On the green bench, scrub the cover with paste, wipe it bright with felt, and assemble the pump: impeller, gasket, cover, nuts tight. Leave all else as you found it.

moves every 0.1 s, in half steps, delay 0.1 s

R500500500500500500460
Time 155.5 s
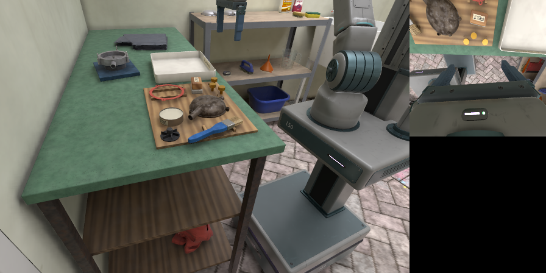C537 R524544449500600500459500591110e609482469

R500504493502500499460
R500508480502498496460
R500518456505496489476
R499526434508494484500
R498536408510492480500
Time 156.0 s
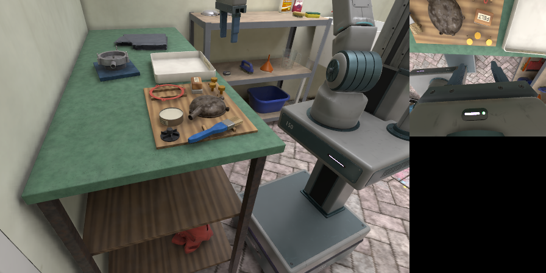C537 R524547444505600502457500590047e606481467

R499544392512490476500
R498548385514488475500e396494449
R499548382514488475500
R500546387514490475500
R500544387515490477500
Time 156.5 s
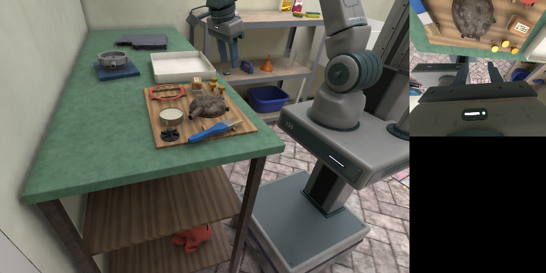C537 R524558416525596516449499586046e583478454

R498544388514490478500
R498544388514488478500
R498540398512490479500
R498536408512490482500
R500528431509494486500
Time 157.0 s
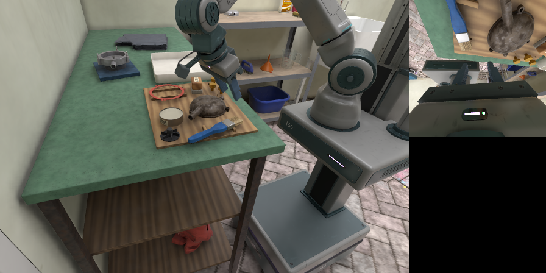C537 R523569389541586530441500581046e553488437

R500520453506496491500
R500510476502498496500
R500502490502498499500
hold
hold
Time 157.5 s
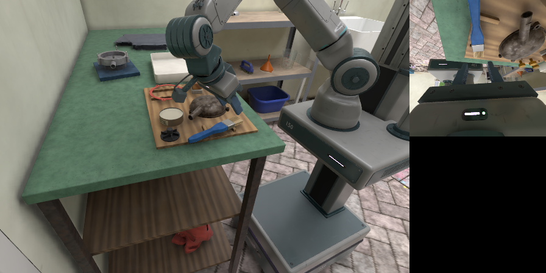C537 R523573380545582536439500579046e542495427

hold
R498502501
R498508501
R497516502498502501500
R497522502
R498528504500502500500
